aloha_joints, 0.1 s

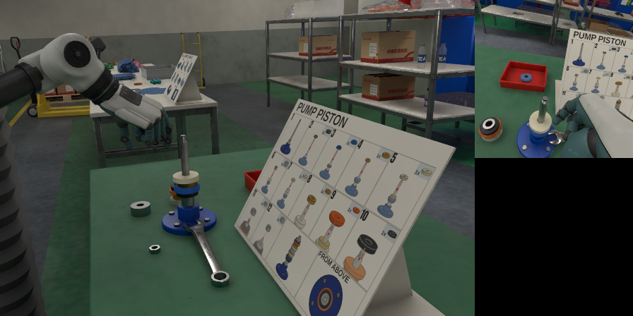R joints -12 40 130 28 -69 58, 410 -299 995, 13 39 -91, 92 -40 -4, 38, tips 15 10 124, 15 83 125, 6 43 73, -10 40 65, -21 40 59. Torso joints 444. Base. Camera 241 -1144 1209, 38 88 -29, 91 -40 -4
[-0.206, 0.705, 2.261, 0.492, -1.208, 1.018, 0.40, 0.015, 0.010, 0.124, 0.015, 0.083, 0.125, 0.006, 0.043, 0.073, -0.010, 0.040, 0.065, -0.021, 0.040, 0.059, 0.444, 0.000, 0.000, 0.000]

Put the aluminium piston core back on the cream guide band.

[-0.168, 0.559, 2.251, 0.566, -1.302, 0.615, 0.42, 0.015, 0.008, 0.124, 0.015, 0.085, 0.125, 0.006, 0.044, 0.075, -0.010, 0.040, 0.066, -0.021, 0.039, 0.059, 0.444, 0.000, 0.000, 0.000]
